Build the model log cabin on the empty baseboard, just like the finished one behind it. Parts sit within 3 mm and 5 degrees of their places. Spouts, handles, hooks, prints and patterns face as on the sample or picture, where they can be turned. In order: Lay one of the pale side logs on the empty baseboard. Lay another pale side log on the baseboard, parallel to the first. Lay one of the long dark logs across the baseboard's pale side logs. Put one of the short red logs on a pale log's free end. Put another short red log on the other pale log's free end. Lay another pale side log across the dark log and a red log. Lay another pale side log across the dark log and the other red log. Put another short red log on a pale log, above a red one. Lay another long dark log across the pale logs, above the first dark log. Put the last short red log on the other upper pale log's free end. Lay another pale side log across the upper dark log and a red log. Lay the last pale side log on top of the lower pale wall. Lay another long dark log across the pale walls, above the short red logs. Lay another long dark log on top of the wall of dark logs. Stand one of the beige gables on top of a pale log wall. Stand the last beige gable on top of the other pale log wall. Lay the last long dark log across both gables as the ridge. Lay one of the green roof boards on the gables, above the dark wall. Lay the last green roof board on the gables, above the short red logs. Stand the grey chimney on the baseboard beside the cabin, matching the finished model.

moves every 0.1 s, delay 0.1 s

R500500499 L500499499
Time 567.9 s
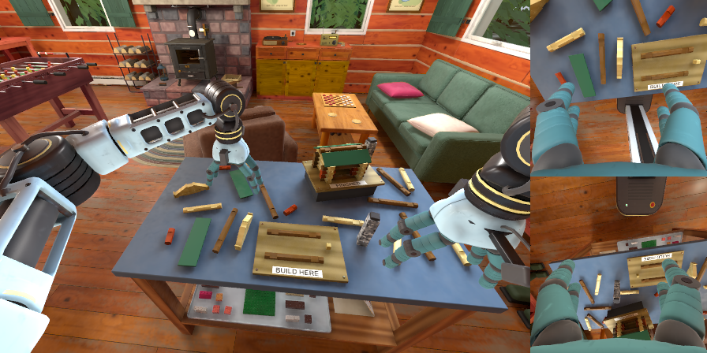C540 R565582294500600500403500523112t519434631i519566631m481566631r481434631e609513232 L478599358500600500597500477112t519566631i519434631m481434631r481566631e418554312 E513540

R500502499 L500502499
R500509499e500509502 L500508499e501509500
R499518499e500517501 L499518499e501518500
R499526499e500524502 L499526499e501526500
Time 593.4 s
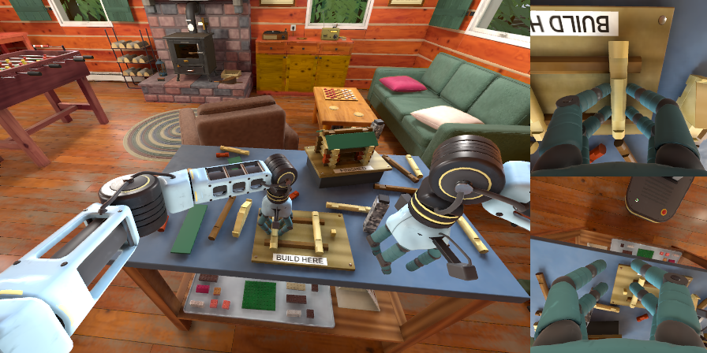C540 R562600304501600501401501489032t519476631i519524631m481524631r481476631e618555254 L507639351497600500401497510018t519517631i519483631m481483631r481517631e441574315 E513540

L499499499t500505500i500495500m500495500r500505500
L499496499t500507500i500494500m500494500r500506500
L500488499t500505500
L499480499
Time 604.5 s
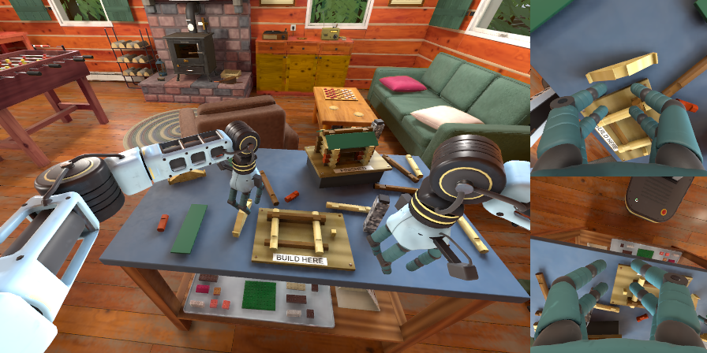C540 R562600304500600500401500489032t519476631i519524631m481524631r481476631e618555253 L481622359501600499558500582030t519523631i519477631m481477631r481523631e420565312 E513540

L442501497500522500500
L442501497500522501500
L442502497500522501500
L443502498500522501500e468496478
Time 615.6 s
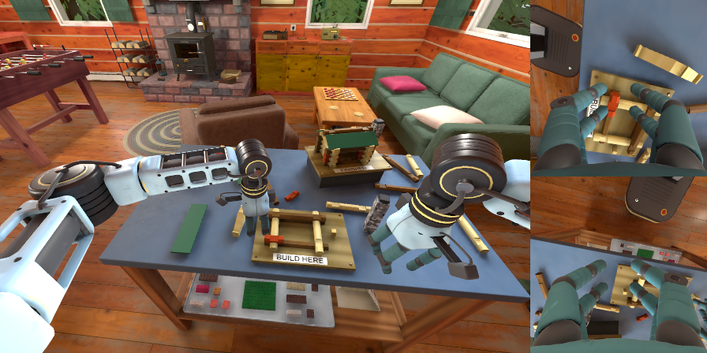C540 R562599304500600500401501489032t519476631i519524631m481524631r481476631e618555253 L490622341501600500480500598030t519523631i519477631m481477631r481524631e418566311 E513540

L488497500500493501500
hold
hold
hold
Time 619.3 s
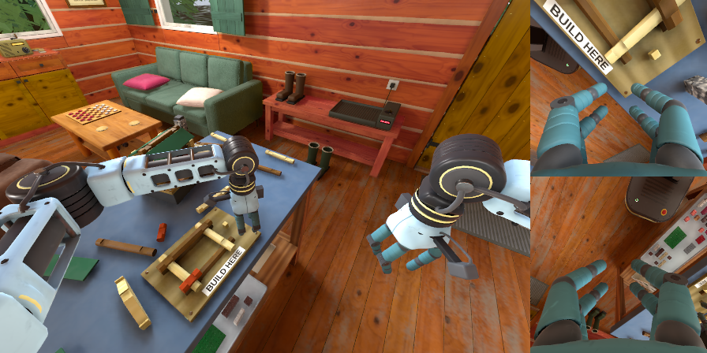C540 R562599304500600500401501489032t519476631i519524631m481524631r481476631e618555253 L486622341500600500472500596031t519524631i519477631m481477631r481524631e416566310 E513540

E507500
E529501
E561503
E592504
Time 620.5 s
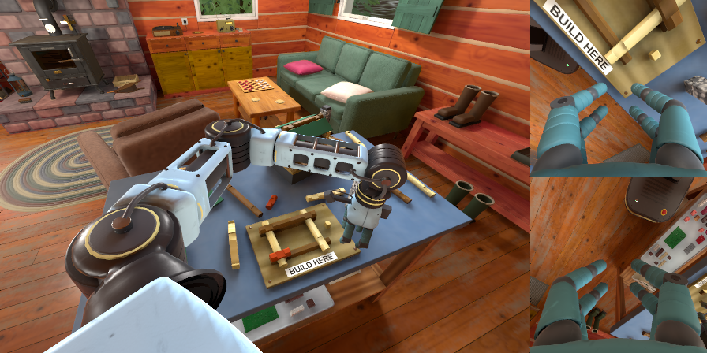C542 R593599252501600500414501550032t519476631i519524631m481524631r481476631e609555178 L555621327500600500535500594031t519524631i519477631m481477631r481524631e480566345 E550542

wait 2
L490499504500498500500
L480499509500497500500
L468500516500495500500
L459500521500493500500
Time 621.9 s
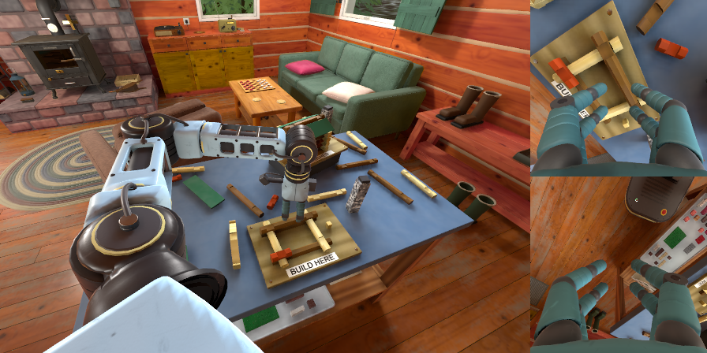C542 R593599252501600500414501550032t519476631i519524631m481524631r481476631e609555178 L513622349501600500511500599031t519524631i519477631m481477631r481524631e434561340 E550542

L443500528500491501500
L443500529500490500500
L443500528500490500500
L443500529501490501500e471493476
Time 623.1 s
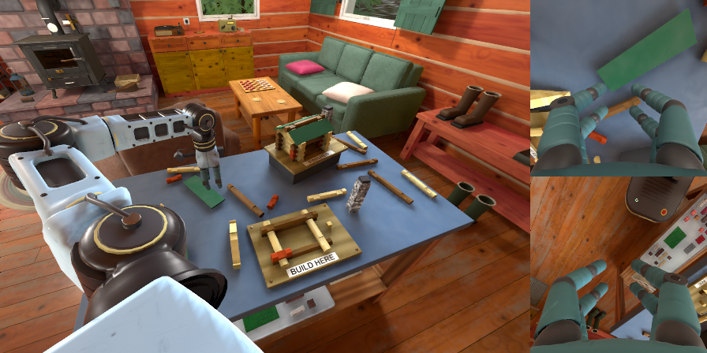C542 R594599252501600500414501550032t519476631i519524631m481524631r481476631e609555178 L451623382501600500475501597031t519524631i519477631m481477631r481524631e410554319 E550542

L444501528501490501500e502503504
L444502528501490501500
L444503529501490501500
L445504528501491501500
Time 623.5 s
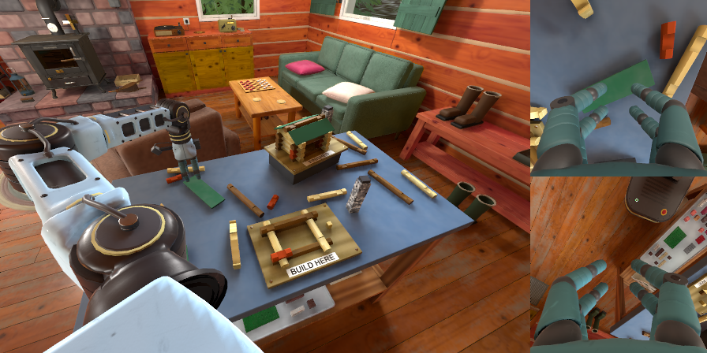C542 R594599252501600500414501550032t519476631i519524631m481524631r481476631e609555178 L431624392501600500463501593031t519524631i519477631m481477631r481524631e411555320 E550542

L448506526501491501500
L455509523501492501500
L469514516
L483517509501497501500
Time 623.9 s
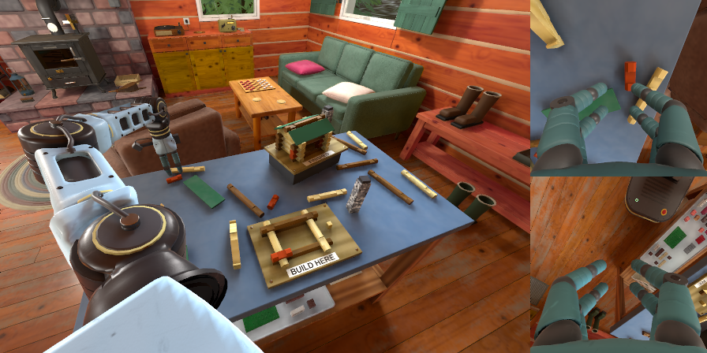C542 R594599252501600500414501550032t519476631i519524631m481524631r481476631e609555178 L413627401501600499453501588031t519524631i519477631m481477631r481524631e417557327 E550542

L494513503
hold
hold
L500499499
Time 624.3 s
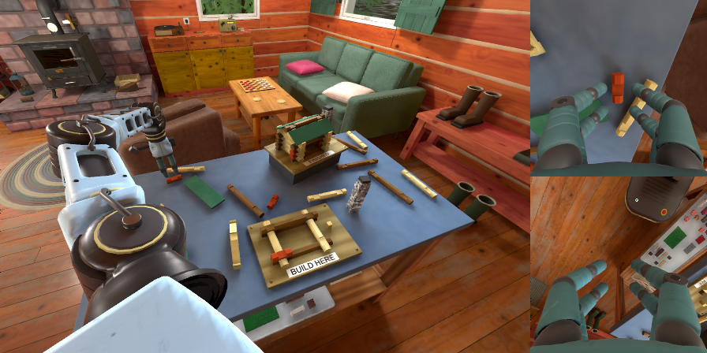C542 R594599252501600500414501550032t519476631i519524631m481524631r481476631e609555178 L410631403500600500452500588031t519524631i519477631m481477631r481524631e419558329 E550542

hold
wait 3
L501499498
L502499497
hold
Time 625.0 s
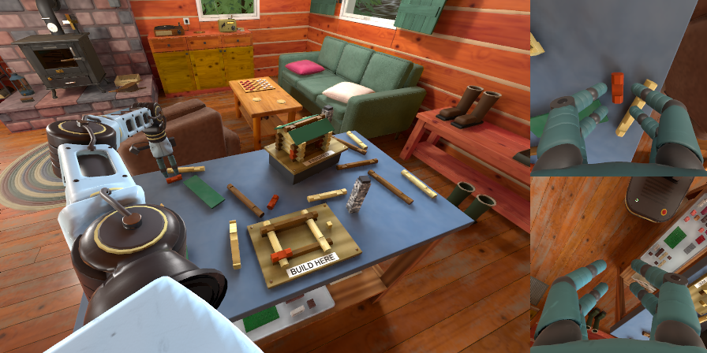C542 R594599252501600500414501550032t519476631i519524631m481524631r481476631e609555178 L410631403500600500452500588031t519524631i519477631m481477631r481524631e419558329 E550542

hold
hold
L501508499
L502517499500499500500
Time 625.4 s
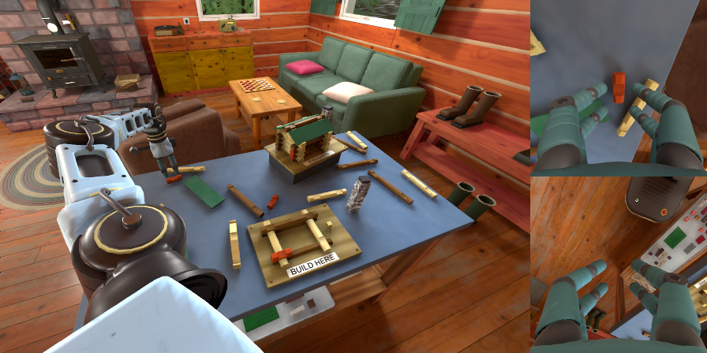C542 R594599252501600500414501550032t519476631i519524631m481524631r481476631e609555178 L410631403500600500452500588031t519524631i519477631m481477631r481524631e419558329 E550542

L502523499
L501522499
L500517499
L500512499
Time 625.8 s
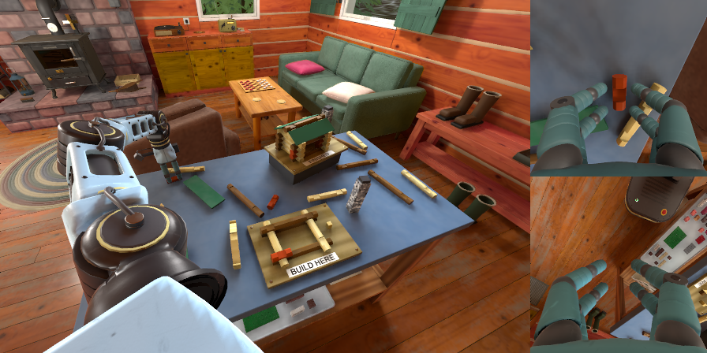C542 R594599252501600500414501550032t519476631i519524631m481524631r481476631e609555178 L411639403500600500451500587031t519524631i519477631m481477631r481524631e421560331 E550542

hold
hold
hold
hold
L500500498t500496500i500505500m500505500r500495500
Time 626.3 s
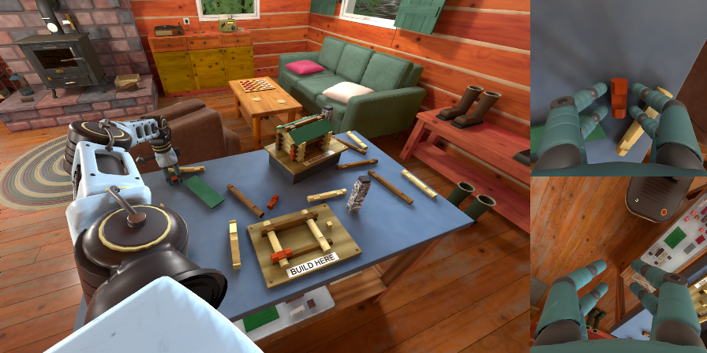C542 R594599252501600500414501550032t519476631i519524631m481524631r481476631e609555178 L411642403500600500451500587031t519524631i519477631m481477631r481524631e422560332 E550542

hold
L500500499t500496500i500505500
Lt500496500i500505500m500505500r500495500
Lt500496500i500505500m500505500r500495500
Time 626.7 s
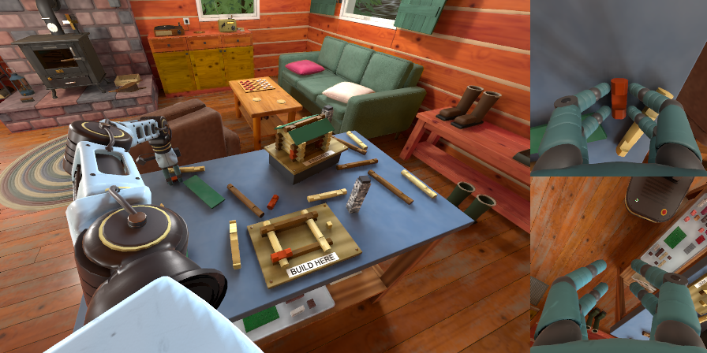C542 R594599252501600500414501550032t519476631i519524631m481524631r481476631e609555178 L411642403500600500451500587021t519519631i519482631m481481631r481519631e422560332 E550542

Lt500496500i500505500r500495500
L500498498t500499500i500504499m500504499r500496499
L500497498t500495498i500510496m500510496r500490496
L500490499t500491496i500516493m500516493r500484493
L500482499t500490496i500516493m500516493
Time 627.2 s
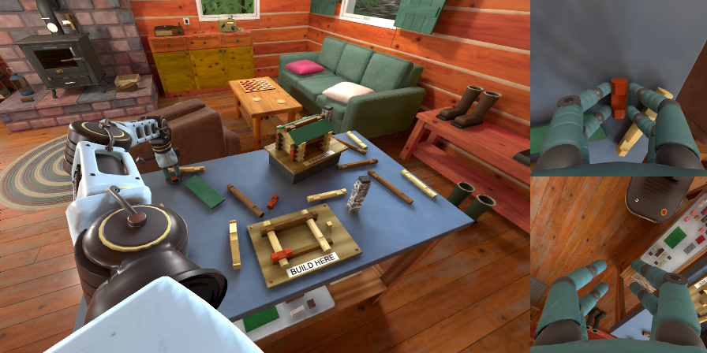C542 R594599252501600500414501550032t519476631i519524631m481524631r481476631e609555178 L411641403500600500451500587018t519518631i519484631m481483631r481517631e422560331 E550542

L503470497
L508464494
L523467485500501500500m500515494e479491481
L539476477e479492478
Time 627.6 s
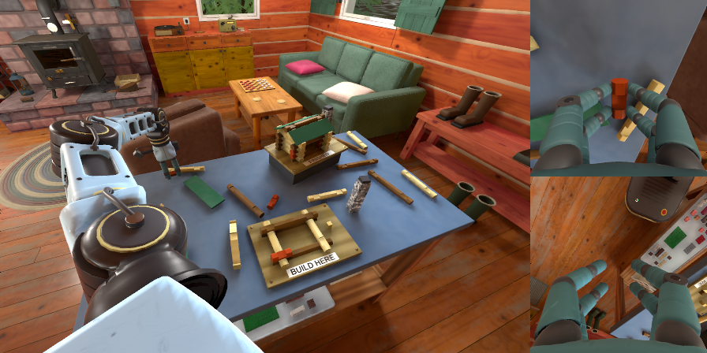C542 R594599252501600500414501550032t519476631i519524631m481524631r481476631e609555178 L413631402500600500451500587016t519517630i519485631m481484631r481516631e416557326 E550542

L551484471500502500500e481494479
L554489469
L555491468499502499500
L556493468499502499500
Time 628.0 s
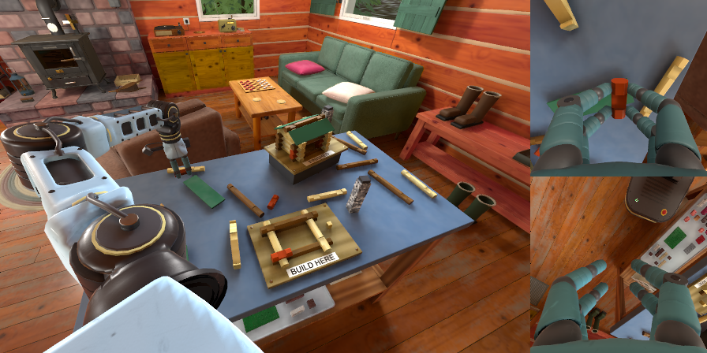C542 R594599252501600500414501550032t519476631i519524631m481524631r481476631e609555178 L430626393499600501453499588016t519517630i519485631m481484631r481516631e410554319 E550542

L556494468499503499500
L556495468e499501499
L556496467499502499500
L556496467499502499500
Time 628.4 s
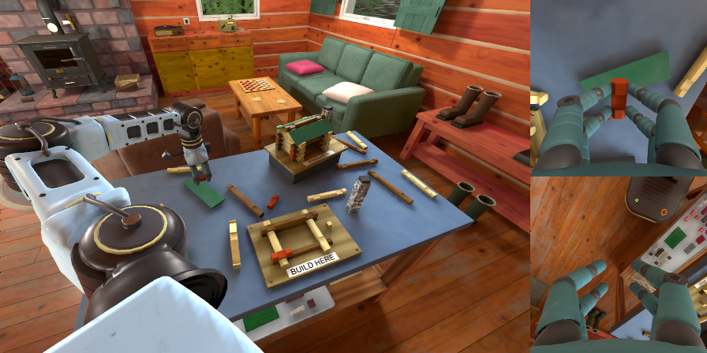C542 R594599252501600500414501550032t519476631i519524631m481524631r481476631e609555178 L450624382499600501455499590016t519517630i519485631m481484631r481516631e410554319 E550542

L557497467499502499500
L557497468499502499500
L556498467499502499500
L556498467499502499500
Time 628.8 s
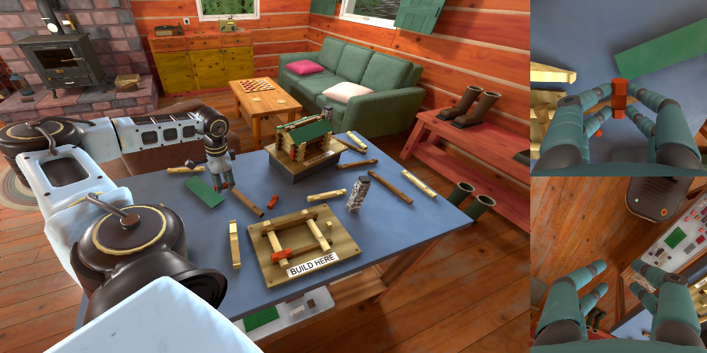C542 R594599252501600500414501550032t519476631i519524631m481524631r481476631e609555178 L470623371499600501458499591016t519517630i519485631m481484631r481516631e413554323 E550542

L556498468499502499500
L556497468499502499500
L556497468499503499500
L555498468
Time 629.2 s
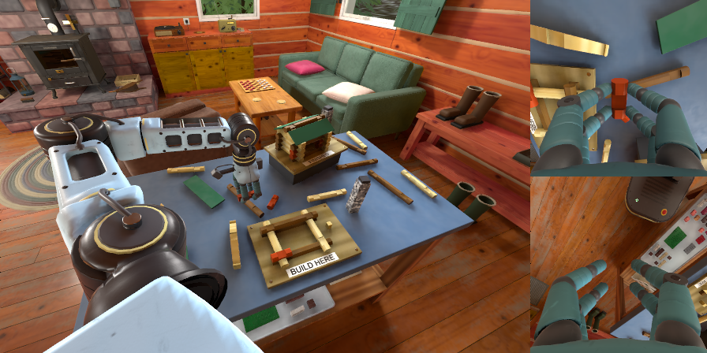C542 R594599252501600500414501550032t519476631i519524631m481524631r481476631e609555178 L490622360500600500460500592016t519517630i519485631m481484631r481516631e422557332 E550542

L555498468500502499500
L555499468500502499500
L555499468500502499500e547511523
L555499469500502500500e552508521
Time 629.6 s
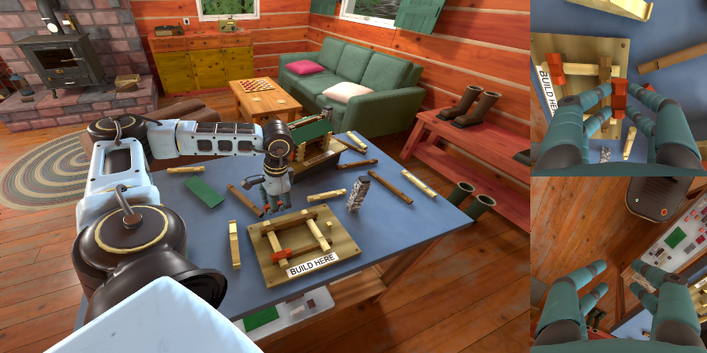C542 R593599252501600500414501550032t519476631i519524631m481524631r481476631e609555178 L511622349500600500462500593016t519517630i519485631m481484631r481516631e437562341 E550542

L555500469500502500500
L554501469500502499500
L550505471500502499500
L543509475500502499500
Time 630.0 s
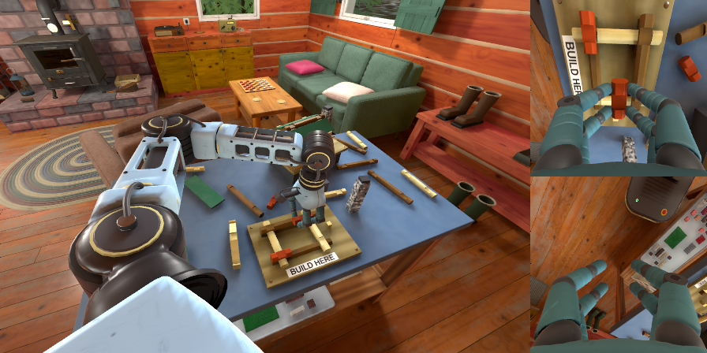C542 R593599252501600500414501550032t519476631i519524631m481524631r481476631e609554178 L530622338499600500465500594016t519517630i519485631m481484631r481516631e457565346 E550542

L529515483
L515518490
L504514496
L500507499
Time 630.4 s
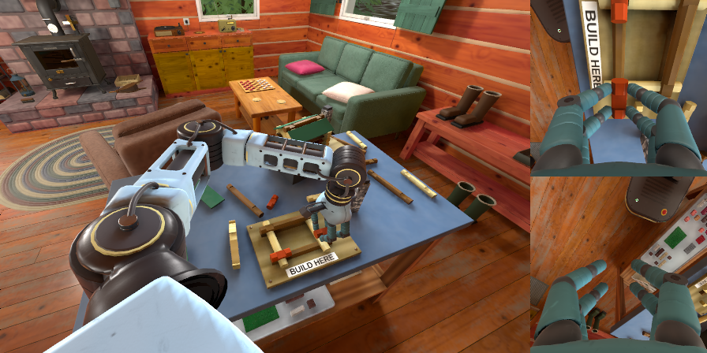C542 R593599252501600500414501550032t519476631i519524631m481524631r481476631e608554178 L540627332499600500466500594016t519517630i519485631m481484631r481516631e465568346 E550542

hold
hold
hold
hold
hold
